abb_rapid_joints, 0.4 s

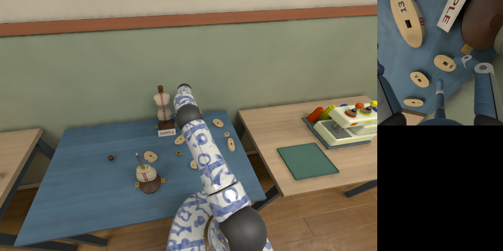R joints -17 72 -30 50 32 64 -7, 687 58 51, 0 0 -100, 100 -1 0, 111, tips 0 -111 127, 35 19 147, -35 19 147. Torso joints 541. Base. Camera 17 139 803, 65 -10 -76, -15 -99 0
MoveAbsJ [-17.1,72.2,-29.8,49.7,31.7,64.2,-7.4], vmax, fine, tool0;
g_MoveTo 111.2;
Set_thumb [0.0,-111.3,126.6];
Set_index [34.9,19.3,147.1];
Set_middle [-34.7,19.2,147.0];
Set_torso [541.3];
Set_base [0.0,0.0,0.0];

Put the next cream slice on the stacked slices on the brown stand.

MoveAbsJ [-16.7,74.8,-29.4,48.2,32.2,62.9,-5.2], vmax, fine, tool0;
g_MoveTo 111.1;
Set_thumb [0.0,-111.2,126.7];
Set_index [34.6,19.2,147.0];
Set_middle [-34.6,19.2,147.0];
